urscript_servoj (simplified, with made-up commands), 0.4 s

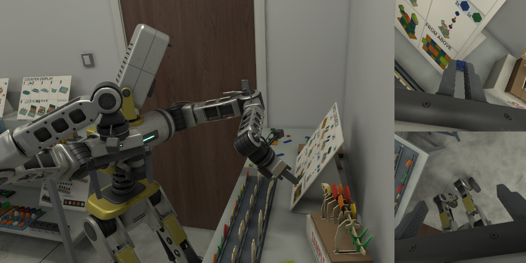R joints 137 59 -100 109 -57 110 -102, 340 -261 297, 0 0 -100, -41 -91 0, 110. L joints 102 27 -103 95 62 -105 -61, 536 209 142, 39 58 -72, 83 -56 1, 14. Torso joints 322. Base. Camera 916 -630 651, -63 70 -34, 76 64 -10
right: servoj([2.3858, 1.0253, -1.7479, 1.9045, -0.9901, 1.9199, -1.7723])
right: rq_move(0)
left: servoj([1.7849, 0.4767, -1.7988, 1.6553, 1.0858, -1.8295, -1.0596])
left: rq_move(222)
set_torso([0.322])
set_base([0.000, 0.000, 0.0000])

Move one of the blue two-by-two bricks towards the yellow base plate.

right: servoj([2.3873, 1.0243, -1.7470, 1.9027, -0.9893, 1.9215, -1.7723])
left: servoj([1.8738, 0.7648, -1.9033, 1.8893, 1.0905, -1.8121, -1.0278])
left: rq_move(255)
set_torso([0.321])
set_base([0.000, 0.000, -0.0002])
